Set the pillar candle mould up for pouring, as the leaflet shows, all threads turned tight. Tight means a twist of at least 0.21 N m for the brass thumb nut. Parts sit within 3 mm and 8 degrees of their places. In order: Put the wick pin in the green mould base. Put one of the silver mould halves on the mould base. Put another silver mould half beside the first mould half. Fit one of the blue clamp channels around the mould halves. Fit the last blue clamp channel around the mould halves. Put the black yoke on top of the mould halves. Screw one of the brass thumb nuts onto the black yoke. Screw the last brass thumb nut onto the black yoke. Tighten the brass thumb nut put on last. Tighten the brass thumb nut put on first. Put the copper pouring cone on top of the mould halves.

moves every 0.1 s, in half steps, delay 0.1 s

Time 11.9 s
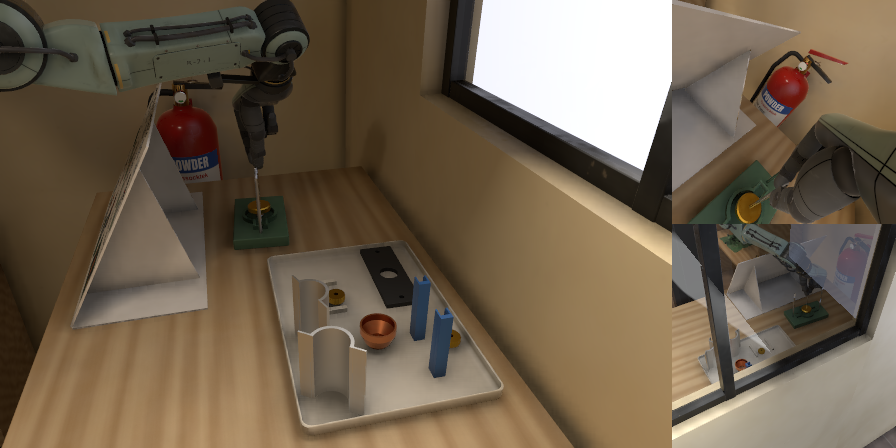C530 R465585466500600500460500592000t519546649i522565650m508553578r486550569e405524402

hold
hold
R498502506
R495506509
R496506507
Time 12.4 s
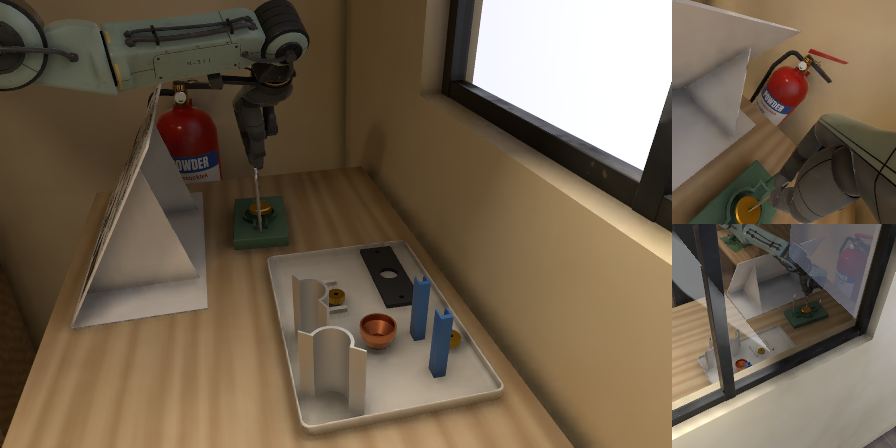C530 R465586466500600500460500592000t519546649i522565650m508553578r486550569e405524403

R499504504
R500506500
R501508498
R500510500
R500508500
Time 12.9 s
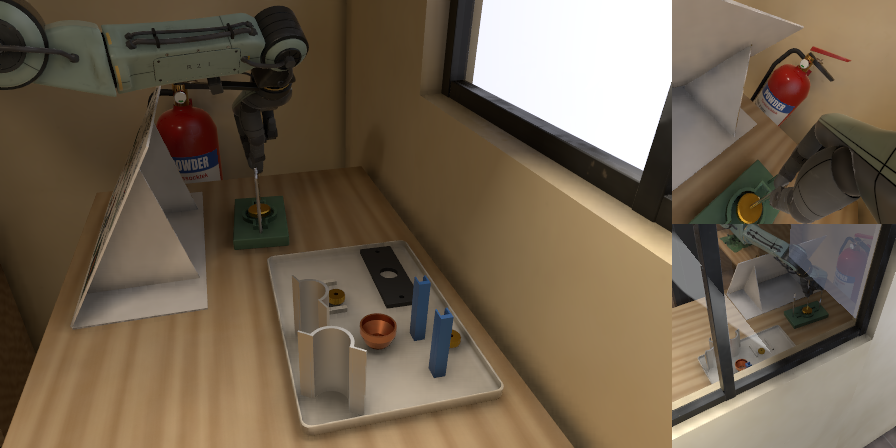C530 R465588467500600500460500592000t519546649i522565650m508553578r486550569e405524403

R501506498
R502506494
R502504494
R502504494t502508498i501494498m500500499r500501500
hold
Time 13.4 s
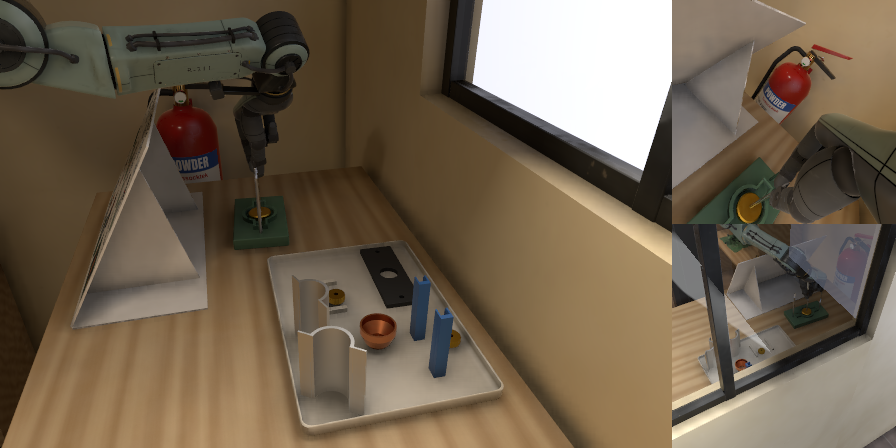C530 R465589466500600500460500592000t519546649i522565650m508553578r486550569e405523403

hold
R500504500
hold
hold
R501506498
hold
R500506500
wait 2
Rt502505499i501495499
R501504498t500502500i500498500
R501502498t500499500i500500499
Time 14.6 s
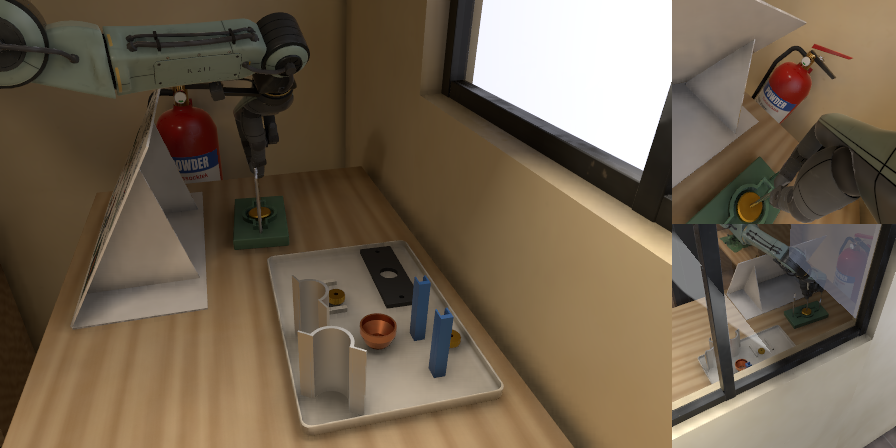C530 R465589466500600500460500592000t520546649i522566651m508553578r486551569e405523403

R500500500i500500499
Ri500501499
Rt500499500i500501500
Rt500497500i499503500
Rt500493500i499507500m500500502r500499503
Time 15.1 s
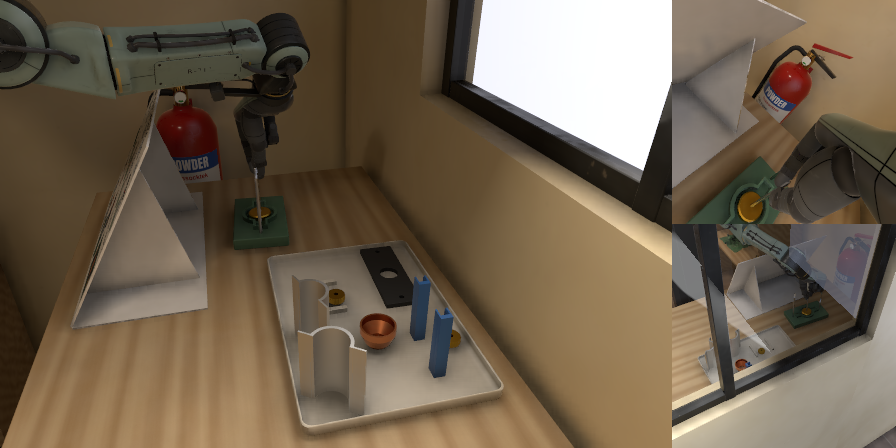C530 R465590466500600500460500592000t519544649i522568650m508553578r486551569e405523403

Rt500491500i499509500m500499506r500499506
Rt501499500i500502500m500500504r500498507
R500494500t501500500i500501500m500497505r500499506
R498484499t500498500i499502500m500498505r500499504
R498466499t500493500i499507500
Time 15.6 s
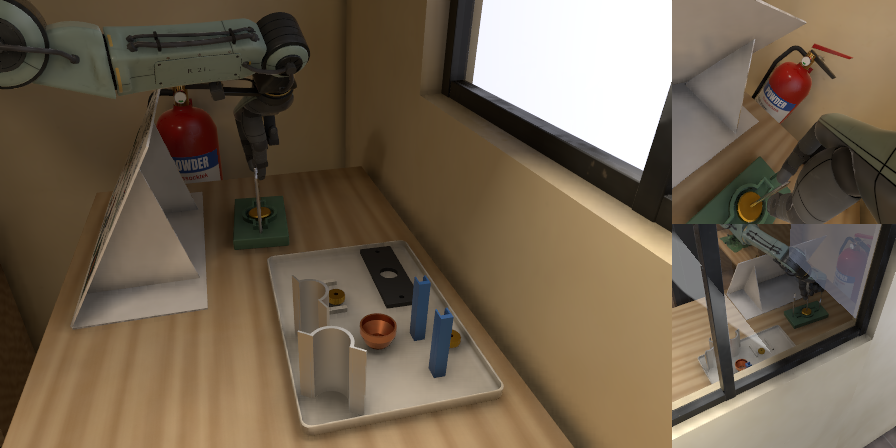C530 R466588466500600500460500592004t520539649i521574650m508551584r487549578e405524403

R501444498t500490500i499509500r500500502
R504440487499514502500t500489500i499511500m500501502r500500501
R511450470499534504500t500488500i499511500
R522470434500554506500t500489500i499511500m500501502
R535488398500568506500i500507500m500501501
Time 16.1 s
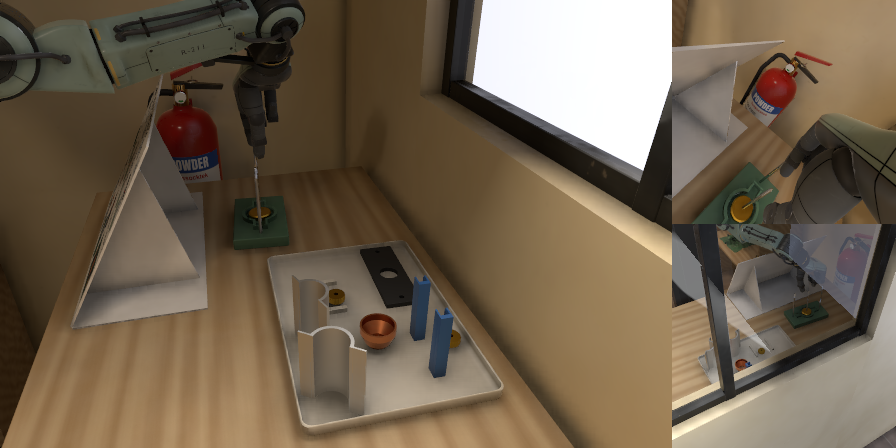C530 R467575461499600500477500597027t519524649i520589650m508551588r487549580e401530396

R539500386500568506500
R539502395503560505500
R537502398503560505500
R538502395501564504500
R538502388501564504500
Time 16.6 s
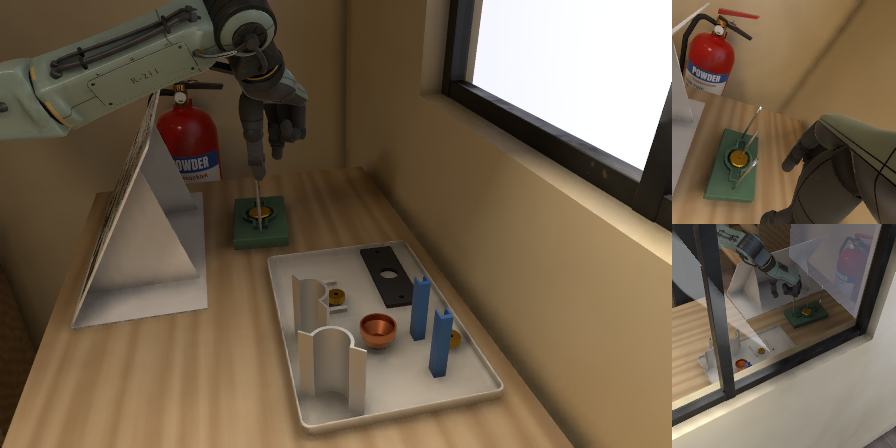C530 R477574431495600504538498593036t519518649i520594650m508552589r487549580e391540381

R539502386503564505500
R540504385503566505500
R539508386501566502500
R540510389501566502500
R538514388503566503500
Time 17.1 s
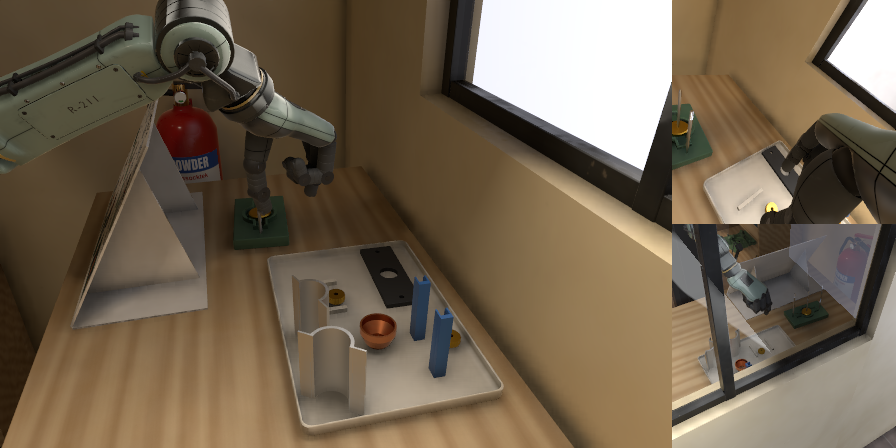C530 R487575400495599511585499553036t519518649i520594650m508552589r487549580e384543371

R539516386504566501500
R539518386502566501500
R536518396502564499500
R531520405502560499500
R525530420502556501500
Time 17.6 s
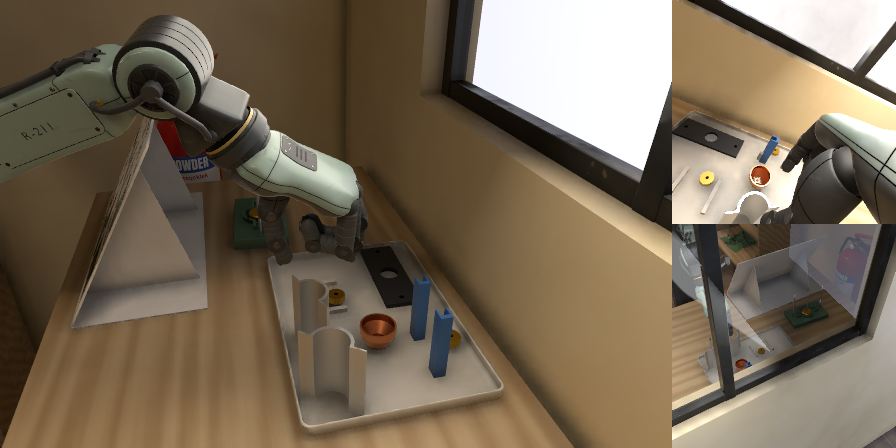C530 R498579370502598518600499493036t519518649i520594650m508552589r487549580e383544366

R522542436502556499500
R515542459501540498500
R505530485498516499500
R501516498
hold
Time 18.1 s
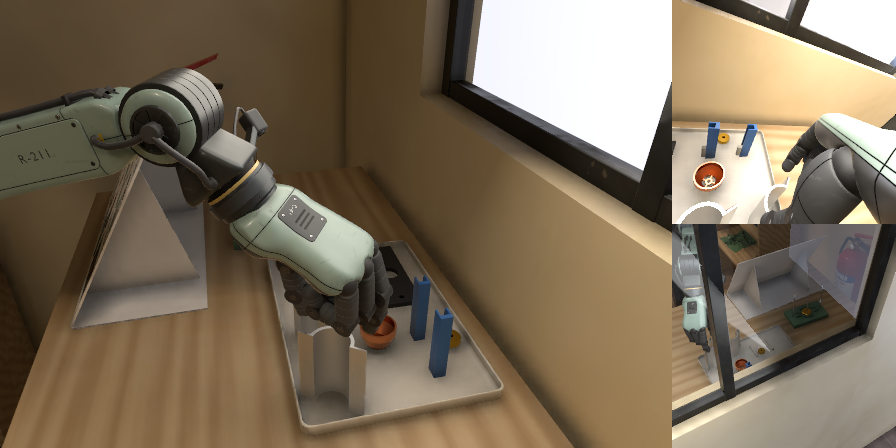C530 R502588358508598518592500461036t519518649i520594650m508552589r487549580e383544366

hold
R499510502
R499520502
R499528502
R500530500
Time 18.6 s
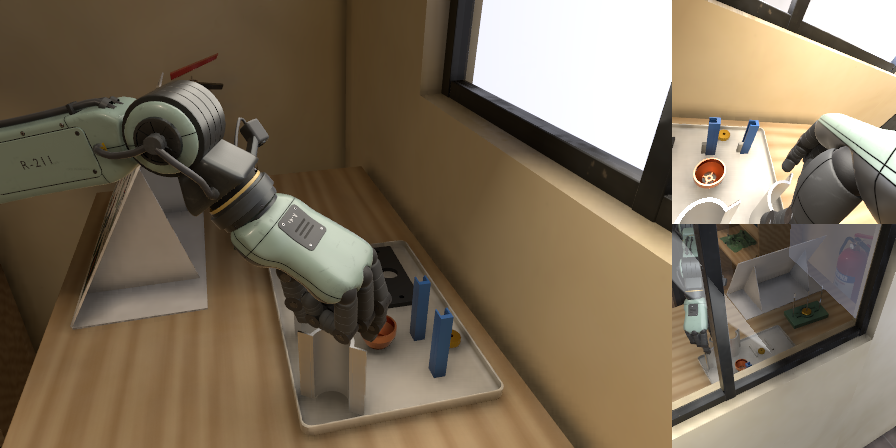C530 R502591359508598518592500461036t519518649i520594650m508552589r487549580e382544366

R500524500
R500514500
hold
hold
hold
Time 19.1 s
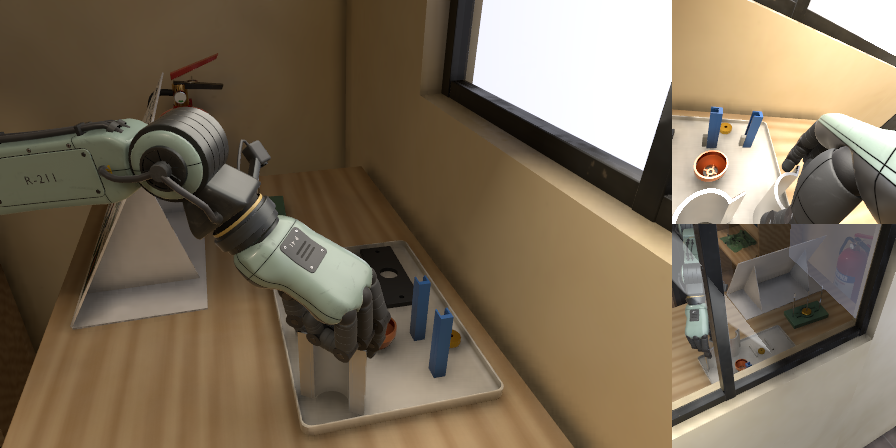C530 R502596359508598518592500461036t519518649i520594650m508552589r487549580e382544366

R498500499t500506500i500496500
Rt500508500i500495500
R498500499i500495500
Ri500494500
R499500498t500503499i500496499
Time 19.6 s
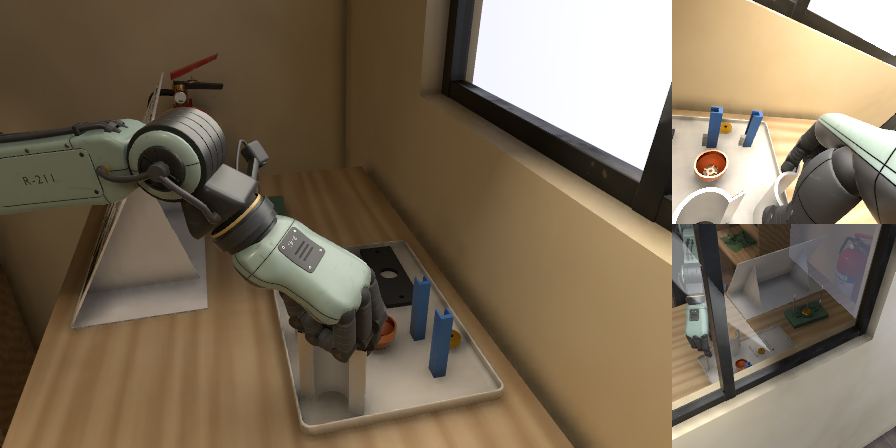C530 R501596359508598518592500461025t520526649i520588650m508552589r487549580e382545366

Rt500507499i500492499m500500497r500500497
R500500500t501510498i501490498m500500496r500500496
Rt501509499m500500496
Rt500502500i500497500m500500496r500500497
Rt499492501i499507501m500500503r500500504
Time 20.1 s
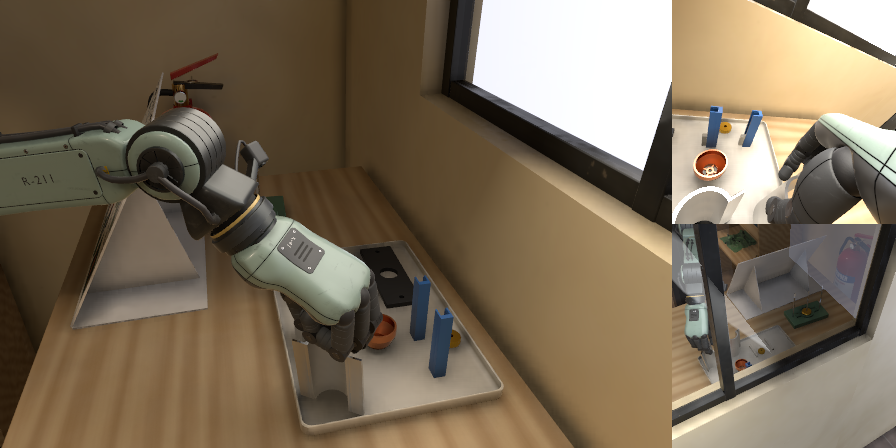C530 R501596358508598518592500461010t521535648i521578649m508552584r487549575e382545366

Rt499492501m500501506
R501500502t499491501i499508501
R503500505t500491500i500508500
R502500507t500489500i500509500
R502500507t500489500i500511500
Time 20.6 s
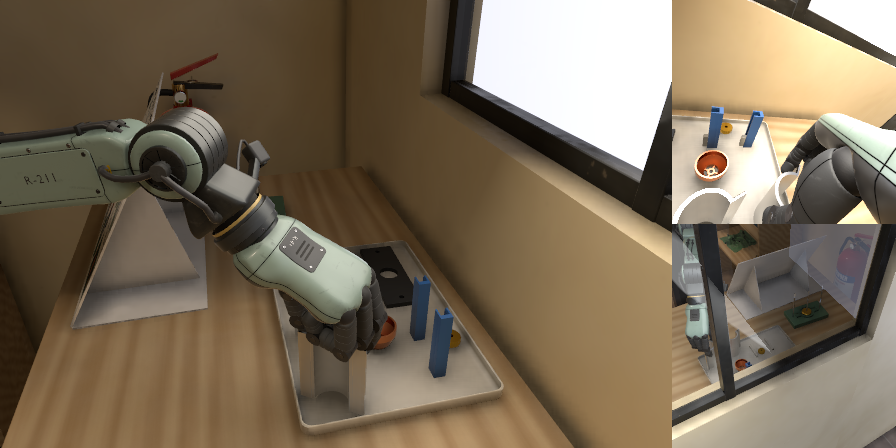C530 R502596359508598518592500461032t519521649i520591650m508553590r487549580e382544367

R502498507t500489500i500511500
Rt500489500i500511500
R501498502t500489500i500511500
R501496502t500489500i500510500
R499486502
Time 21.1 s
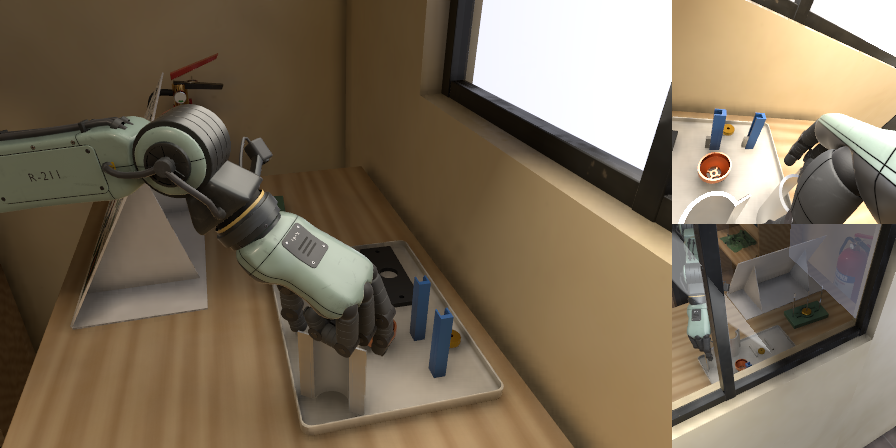C530 R502595360508598518592500461058t519504649i520609650m508553590r487549580e382544367

R499476502i500503500
R500468500
R501464498
R499478498
hold
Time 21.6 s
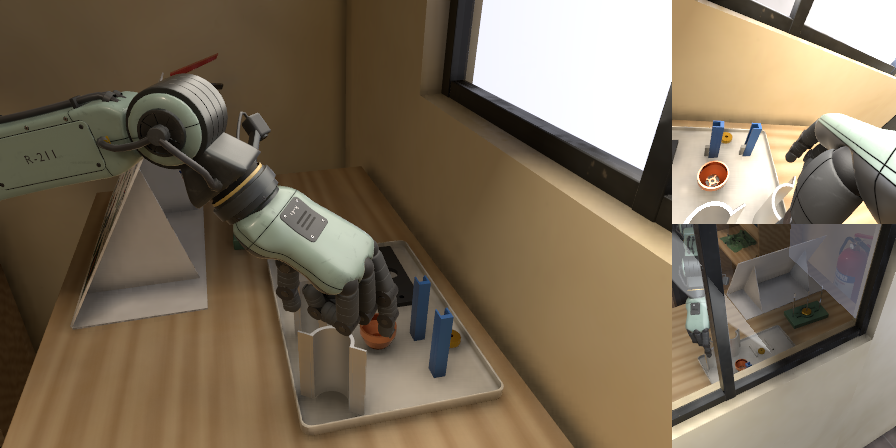C530 R502588360508598518592499461064t519500649i520612650m508553590r487549580e383544367

R500500500
hold
R498502508500496500500
R481510536495470496500
R464516569488442490500
R459518579490434486500
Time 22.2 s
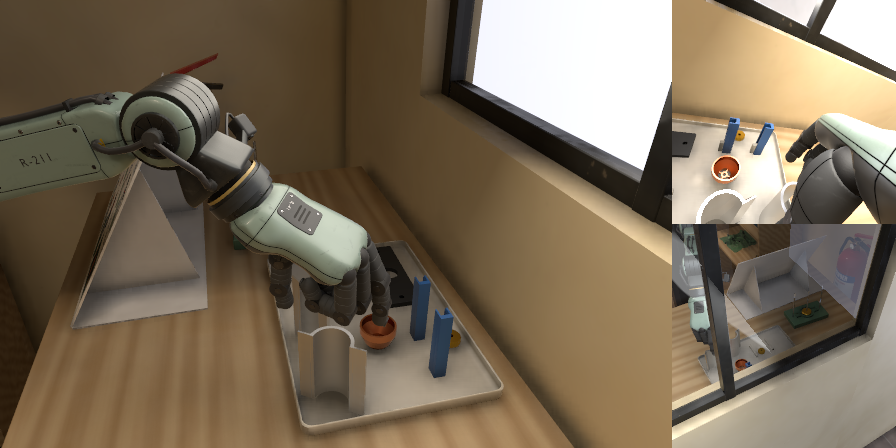C530 R498590368507599515598495483064t519500649i520612650m508553590r487549580e378546368

R461518574492438485500
R462520570496440484500
R461520572499438483500
R461520574499436483500
R458520575499436483500
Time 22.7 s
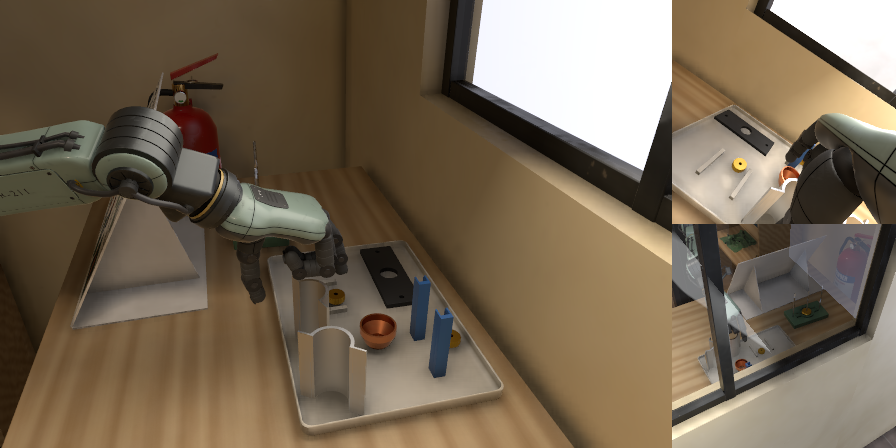C530 R488595389514598515589481542064t519500649i520612650m508553590r487549580e369549369

R460520576499434483500
R460522576499434483500
R463520572499438483500
R465518567500442485500
R462518570503438484500
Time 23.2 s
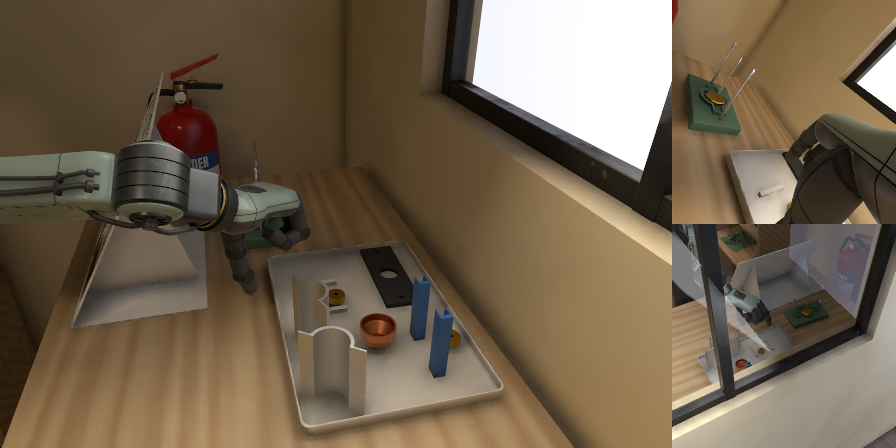C530 R477601409519596522546471584064t519500649i520612650m508553590r487549580e371549371

R457522579505428483500
R458524577507428485500
R466526565510438488500
R473526553508458494500
R480520544504480499500
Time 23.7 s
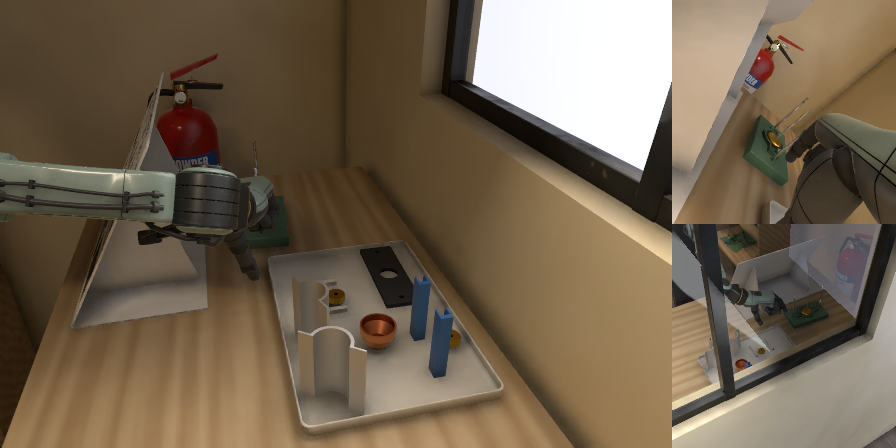C530 R467607429515592537489464593064t519500649i520612650m508553590r487549580e384544374

R485514535
R490510524
R493508515
hold
R499500502
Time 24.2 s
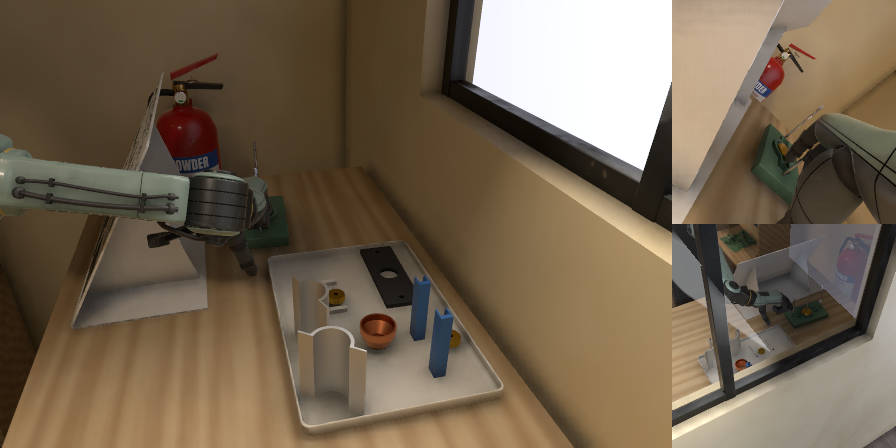C530 R465610435513591538487463592064t519500649i520612650m508553590r487549580e385543376

hold
hold
R504500499501500498500
R508500500
R510500501501500498500
R512500502
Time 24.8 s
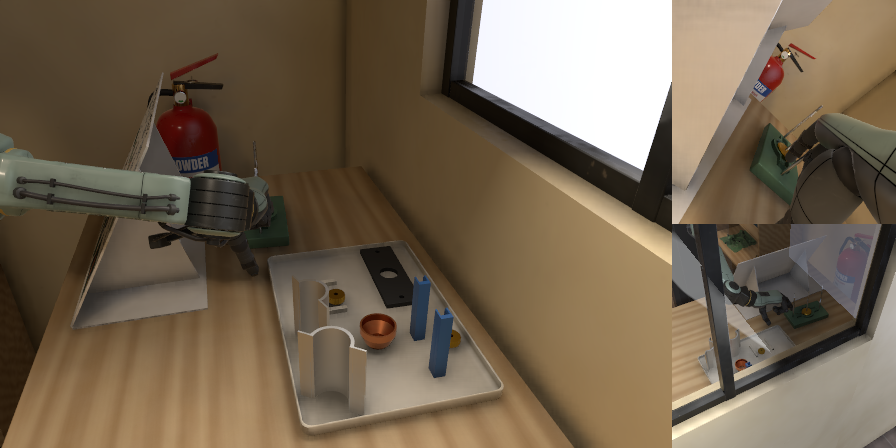C530 R466610435514591539487463592064t519500649i520612650m508553590r487549580e386543376

R514500502501500498500
R518498503
R524498503499502498500i498500500
R530500505499502496500
R534500506i496501500
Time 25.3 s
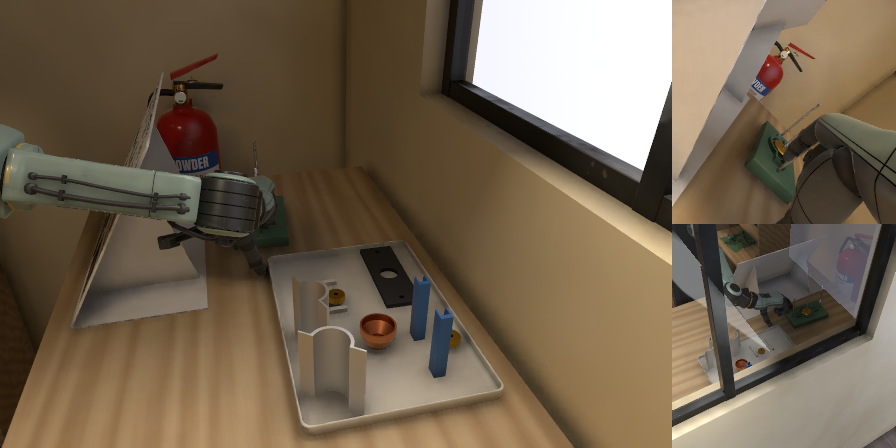C530 R469610436515591539485463592064t519500649i524612650m508553590r487549580e390540377

R534500506499506498500i495501500
R528500504499506498500i493501499
hold
Ri492498499
Rt497500500i492494500
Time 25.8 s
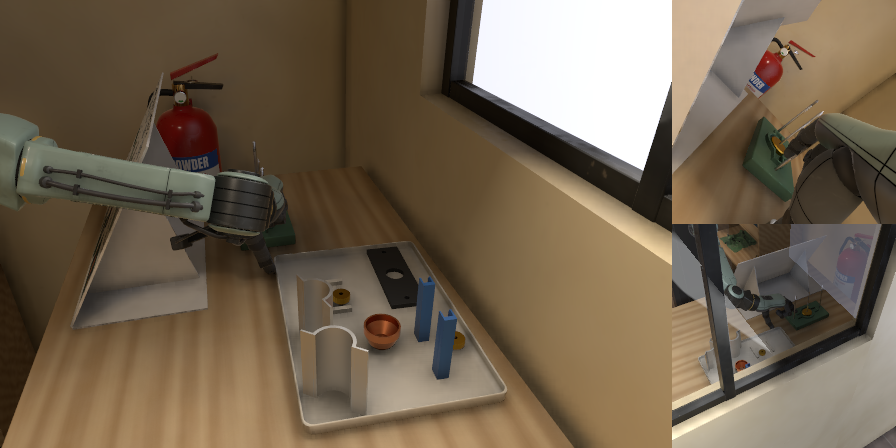C530 R472610437516591539483463592067t521500649i524618649m508553590r487549580e393538377

Ri492493500
Ri491492500
Ri492491500
Rt497500500i493490501
Rt496500500i494490501
